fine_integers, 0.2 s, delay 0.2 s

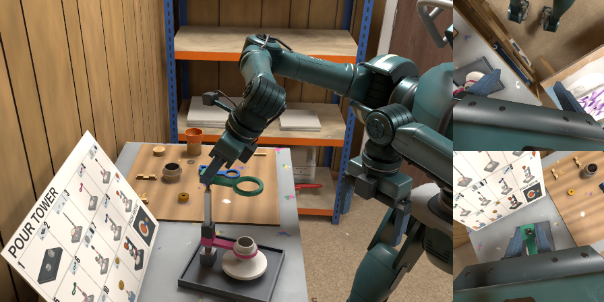R 544 -251 247, 29 -41 -86, -81 -59 0, 25. L 352 6 197, 0 0 -100, 0 100 0, 110. Base. Camera 1010 422 754, -53 -70 -49, -80 60 1
54406,-25107,24695,25135,-12832,6772,2505,35235,633,19749,1,-31415,1,11000,0,0,0

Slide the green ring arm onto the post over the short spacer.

54392,-25104,23743,25136,-12839,6772,0,35220,642,19763,0,-31415,1,11000,-4,3,0
